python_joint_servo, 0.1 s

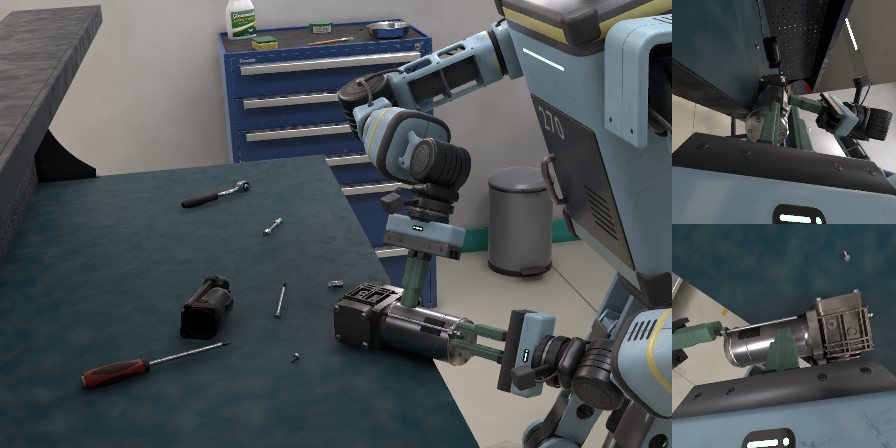R joints 90 10 -98 113 -134 75 62, 373 83 86, 32 30 -90, 71 -70 2, 0. L joints 16 66 -62 119 -122 -37 43, 317 184 66, 70 -71 1, -27 -25 93, 14. Torso joints 467. Base. Camera 655 1385 697, -13 -93 -34, -99 15 -5
right.servo_j([1.574, 0.180, -1.702, 1.969, -2.341, 1.317, 1.083])
right.gripper.move(0.000)
left.servo_j([0.280, 1.157, -1.087, 2.084, -2.125, -0.641, 0.742])
left.gripper.move(0.014)
torso.move(0.467)
base.move(0.000, 0.000, 0.000)

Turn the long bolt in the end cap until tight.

right.servo_j([1.563, 0.176, -1.713, 1.951, -2.346, 1.307, 1.078])
left.servo_j([0.255, 1.155, -1.054, 2.088, -2.144, -0.632, 0.577])
left.gripper.move(0.000)
